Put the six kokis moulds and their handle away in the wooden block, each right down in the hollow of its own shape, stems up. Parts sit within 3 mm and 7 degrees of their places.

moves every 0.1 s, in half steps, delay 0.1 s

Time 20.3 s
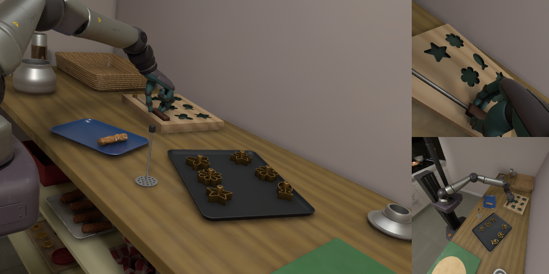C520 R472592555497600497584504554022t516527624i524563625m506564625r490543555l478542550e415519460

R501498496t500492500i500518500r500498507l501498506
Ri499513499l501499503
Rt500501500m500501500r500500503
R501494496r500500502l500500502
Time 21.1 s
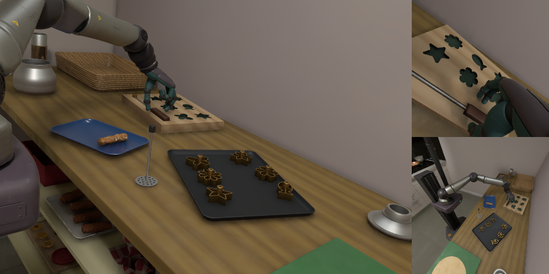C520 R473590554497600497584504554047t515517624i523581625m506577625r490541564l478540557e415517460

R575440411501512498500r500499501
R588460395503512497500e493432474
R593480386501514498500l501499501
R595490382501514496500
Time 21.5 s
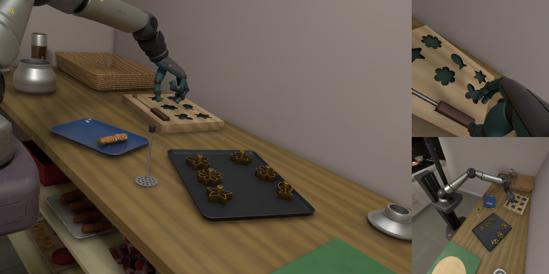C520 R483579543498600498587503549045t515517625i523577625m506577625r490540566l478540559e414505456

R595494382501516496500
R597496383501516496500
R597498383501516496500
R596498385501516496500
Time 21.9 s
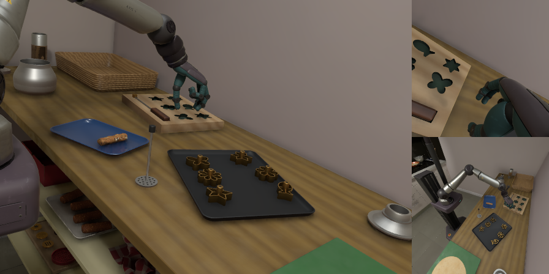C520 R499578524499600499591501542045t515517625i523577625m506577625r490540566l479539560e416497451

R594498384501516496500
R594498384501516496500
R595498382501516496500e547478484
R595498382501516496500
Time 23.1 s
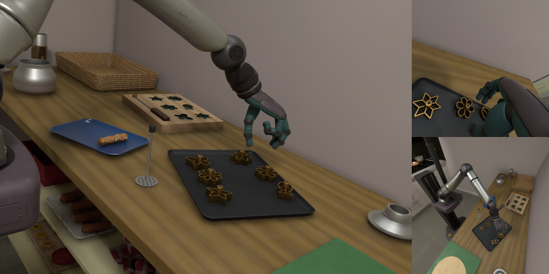C520 R545579472505600501598495517045t515517625i523577625m506577625r490540566l479539560e444484440

R566542418501510498500
R542550448501508498500
R518540475
hold
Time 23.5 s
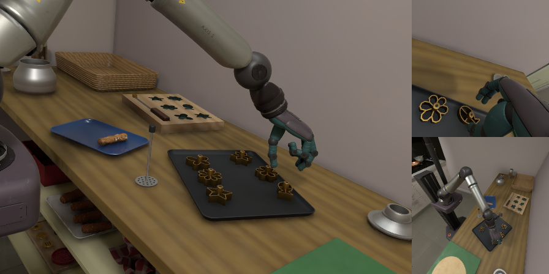C520 R559585455506600501599494510045t515517625i523577625m506577625r490540566l479539560e456486436

hold
hold
hold
R501510498499500497500t500505500i500495500m500495500
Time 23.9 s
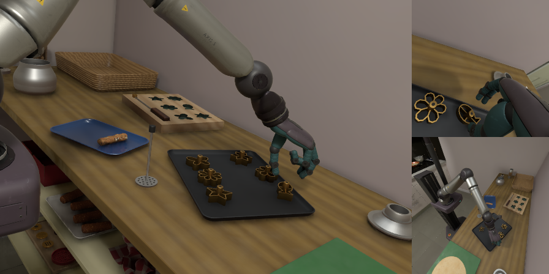C520 R560587454506600501599494509045t515517625i523577625m506577625r490540566l479539560e457487436

R501522498
R500532500t500505500i500495500m500495500
R498534499t500504500i500495500m500495500
R499528497t499504500i500495500m500495500
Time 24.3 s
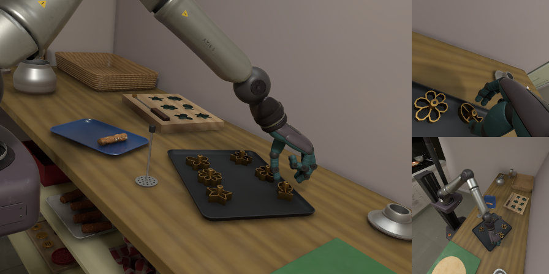C520 R560591454507600500599493509034t516522625i523571625m506571625r490540566l479539560e458489437

R499522497t499504500i500495500m500495500
Rt500505500i500495500m500495500
Rt500505500i500495500m500495500
Rt500505500i500495500m500495500
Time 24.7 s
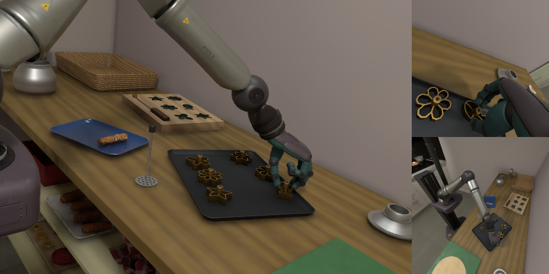C520 R560595454507600500599493509023t515527625i523565626m506565625r490540566l479539560e459491438

Rt500505500i500495500m500495500
Rt500505500i500495500m500495500
Rt500505500i500494500m500495500
Rt500505500i500494500m500495500
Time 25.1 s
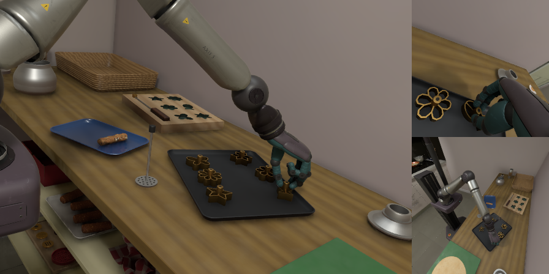C520 R560595454507600500599493509011t515533625i523559626m506559625r490540566l479539560e460491438

Rt500502499i500499499m500499499
Rt501507498i500498499m500498499r500500499l500500499
R499498497t501511496i499497498m500497498r500500497l500500498
R499494497t501513496i499495498m500495498l501500497
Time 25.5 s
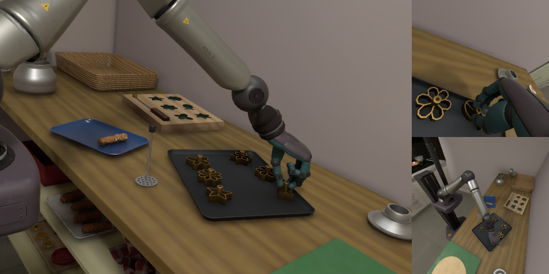C520 R560595454507600500599493509008t515534625i524557626m506558625r490540566l479539559e460491438

R499486497i499494498r500500497
R501466498i499494498m500494498r500500497l501501497
R500442504r500500497
R498418527501494498500r500500497l500500498
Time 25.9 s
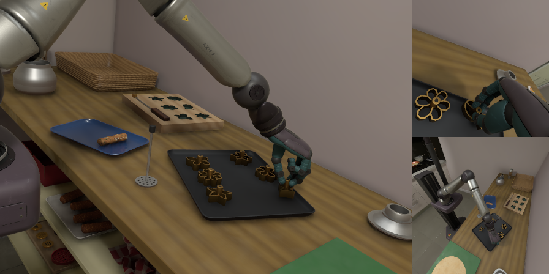C520 R560592454507600500599493509005t515536624i524556625m507557625r490540562l479539556e459490438

R495404556500488500500r500500497l500500498
R495410590500480500500e470488506
R495430614500478500500r500501498l500501498
R494454633500476500500
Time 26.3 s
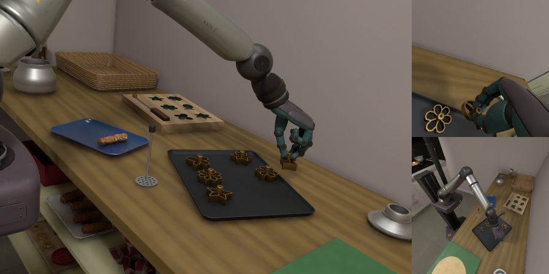C520 R560578464507600501598493516005t515536624i524556625m507557625r490540559l479540553e454486437

R493472641502474501500
R491486645502474501500t501511497m499494497r499501499l500501499
R491492645502474501500
R492496643500474500500
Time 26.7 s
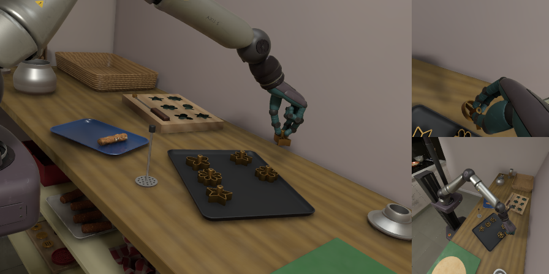C520 R558573487507600502595493530005t515536624i524556625m506556625r490541557l478541552e453491441

R493498639501476498500r500501499l500501499
R493498617503480499500
R494498592503486499500
R496498554
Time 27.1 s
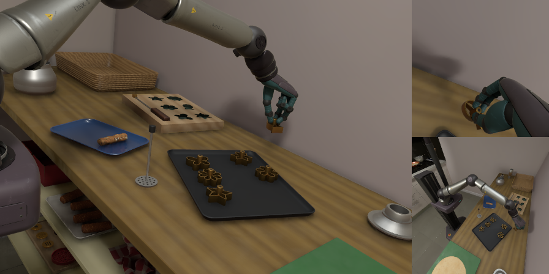C520 R557573510507600503590493542005t515536624i524556625m506556625r490542556l478542551e457501446

hold
hold
hold
hold
B500501500
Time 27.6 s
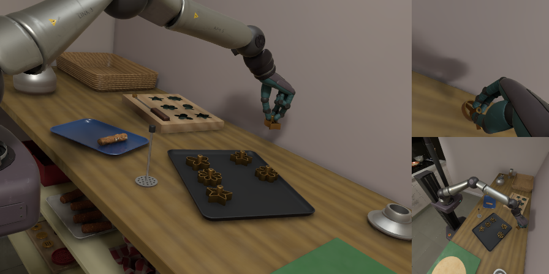C520 R557573515507600503590492544005t515536624i524556625m506556625r490542556l478542551e459506447

B500506500
R499496497 B500515500
B500526500
B500537500
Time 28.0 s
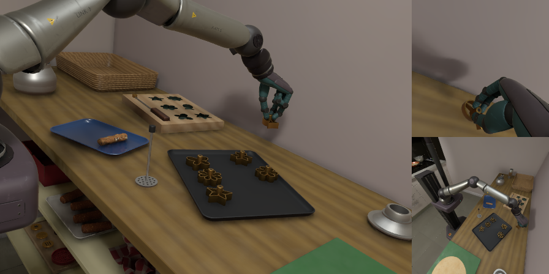C520 R555573517507600504590492544005t515536624i524556625m506556625r490542556l478542551e458506449

B500547500
B500555500
B500561500
B500565500
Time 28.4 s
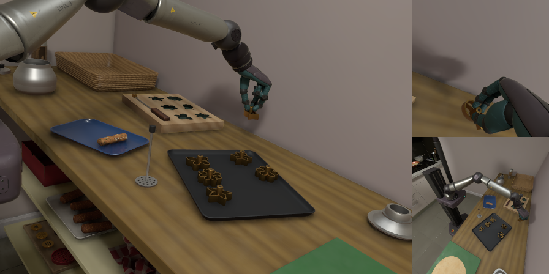C520 R541573533507600504590492544005t515536624i524556625m506556625r490542556l478542551e446505463

B501568500
B501569500
B500569500
B500567500
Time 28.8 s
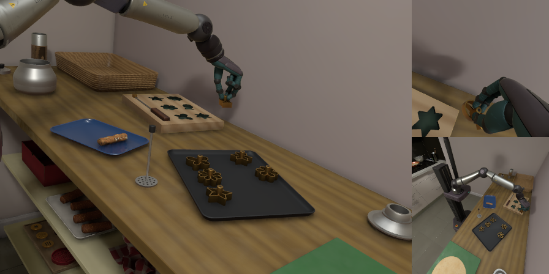C520 R522573555507600503590492544005t515536624i524556625m506556625r490542556l478542551e427506484

B500563500
B500557500
B500549500
B500541500
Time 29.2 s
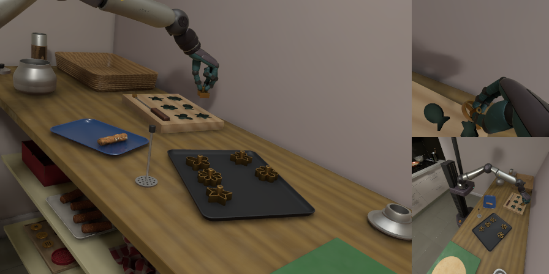C520 R505573575507600503590492544005t515536624i524556625m506556625r490542556l478542551e410505504

B500531500
B500520500
B500509500
hold
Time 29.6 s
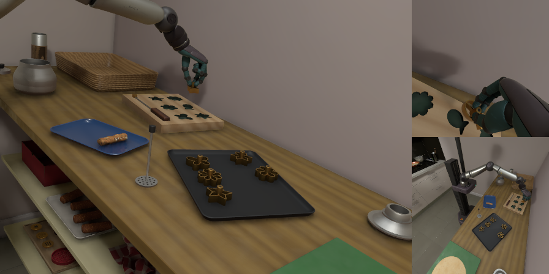C520 R498573584507600503590492544005t515536624i524556625m506556625r490542556l478542551e401505515

hold
hold
hold
hold
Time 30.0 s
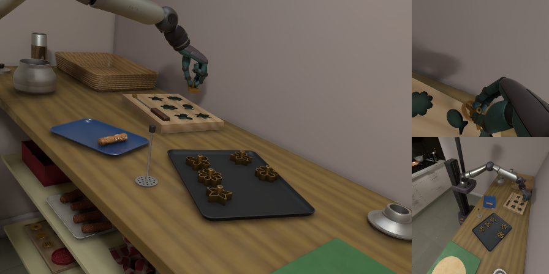C520 R498573583507600503590492544005t515536624i524556625m506556625r490542556l478542551e401505515

hold
hold
R498522499
R495544502
R492564505
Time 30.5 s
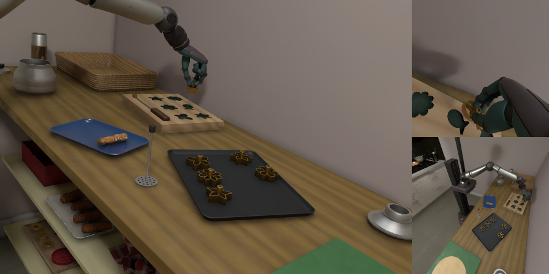C520 R498574583507600503590492544005t515536624i524556625m506556625r490542556l478542551e400506515

R492564505501498503500
R495546502
R498524499
hold
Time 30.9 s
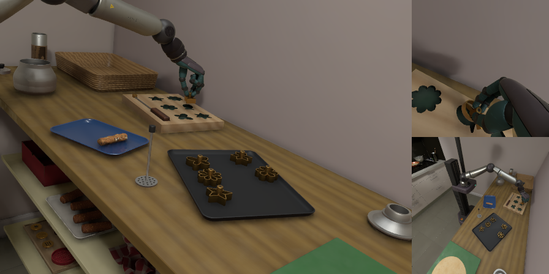C520 R497583585506600503589493544005t515536624i524556625m506556625r490542556l478542551e401510517

hold
hold
hold
hold
R500496496
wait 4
R499502497497500501500
R499508497
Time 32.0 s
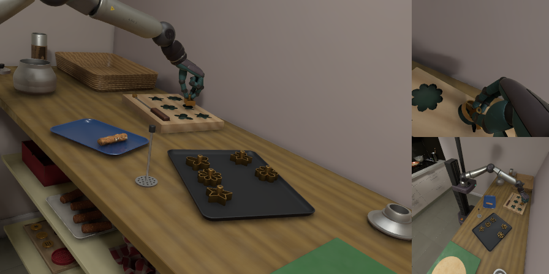C520 R497585585506600504589493544005t515536624i524556625m506556625r490542556l478542551e401510517

R499512497496498505500
R500514496
R501512496
R501510498499500502500
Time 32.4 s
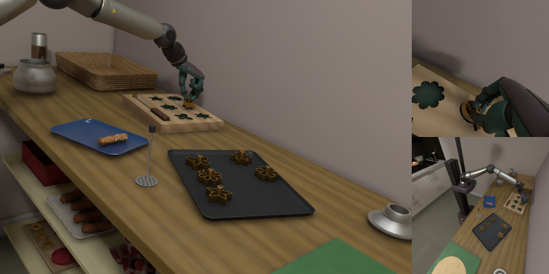C520 R496587585504600502589496545005t515536624i524556625m506556625r490542556l478542551e402512517

R499510497
R499510497
R500510496
R499510497
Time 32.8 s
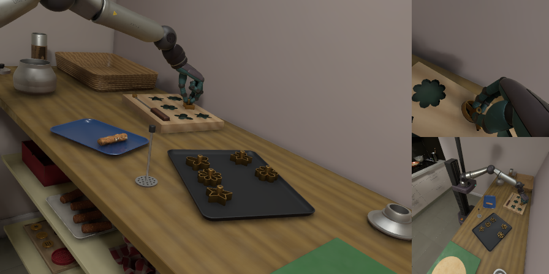C520 R496589585503600501589497545005t515536624i524556625m506556625r490542556l478542551e403514517

R500510496
R500508496
hold
hold
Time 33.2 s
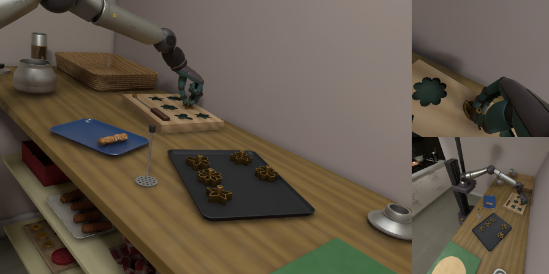C520 R496591585503600501589497545005t515536624i524556625m506556625r490542556l478542551e403514517

R499500497
Rt502510496i498493498r500501500
hold
Rt501509497i498494498m500495497
Rt500504499i500498499m500498499
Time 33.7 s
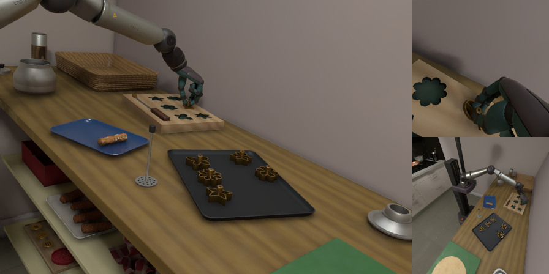C520 R496591585503600501589497545005t516536624i524556625m506556625r490543556l478542551e403515517

Rt500500501i501501500m500501500r500499500
Rt500498500i501503500m500503500
Rt500495500i500505500m500505500
R501498498t500486500i500512500m500514500r500499503l500498503
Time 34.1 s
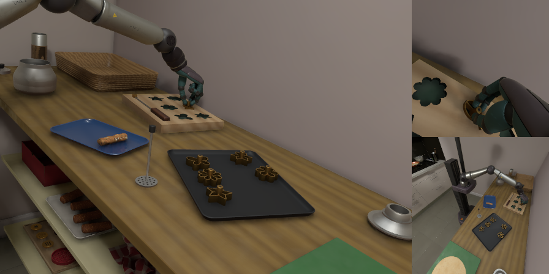C520 R496591585503600501589497545008t515535625i524558626m506558625r490542556l478542551e403515517

Ri499513500r500499504l500499503
R502476494t500492500i499508500m500508500l501498506
R505454487t500498500r500499506l501500504
R518434460l500500503
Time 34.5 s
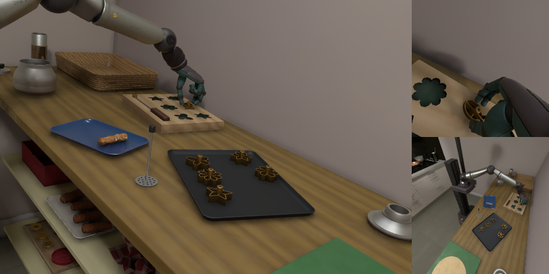C520 R497590585503600501589497545034t515522625i523571625m506571625r490541560l478540556e403515517

R533432425500502500500r500500504l500500502
R550444393501504498500r500500502
R560462373501506498500
R563480364501506498500l500500501
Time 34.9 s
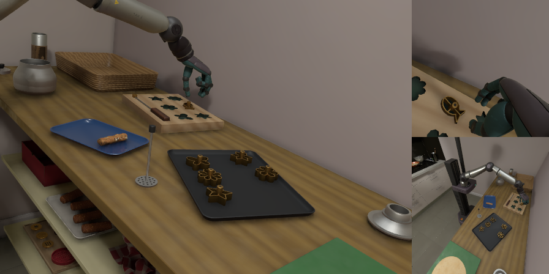C520 R501581576503600501590496544034t515522625i523571625m506571625r490540565l478540558e405505513

R564492362500506500500e538460446
R564496362500506500500l500499501
R564498362500506500500
R564498362501506498500
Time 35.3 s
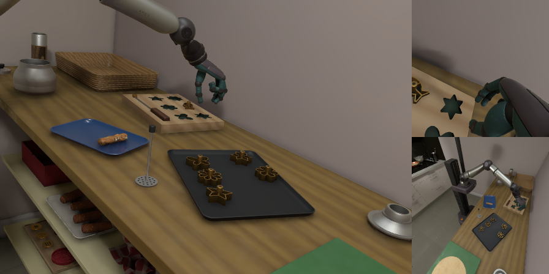C520 R513578551504600502591496541034t515522625i523571625m506571625r490540566l478539559e410497504

R566498363501506498500l501500500
R566498363501506498500
R566498363501506498500
R564498362501506498500
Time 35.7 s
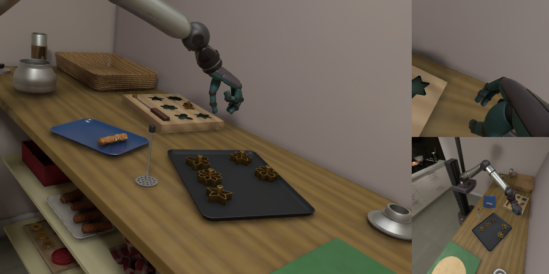C520 R524578529505600502592495538034t515522625i523571625m506571625r490540566l479539559e419493493

R564498362501508498500
R564498362
R564498362500506500500e548516433
R564500362500506500500
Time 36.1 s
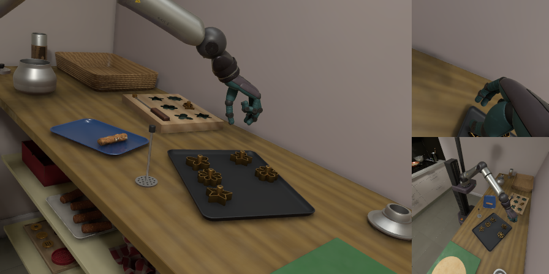C520 R536578507506600502594494534034t515522625i523571625m506571625r490540566l479539559e427492480

R563504364501506498500
R562512367501506498500
R561524371501506498500
R546538398
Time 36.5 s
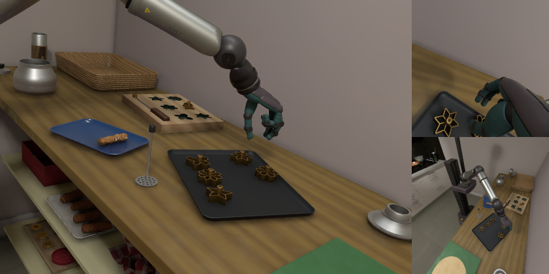C520 R545579488506600502595494532034t515522625i523571625m506571625r490540566l479539559e435496469

R530550432
R513544466
hold
R500508496
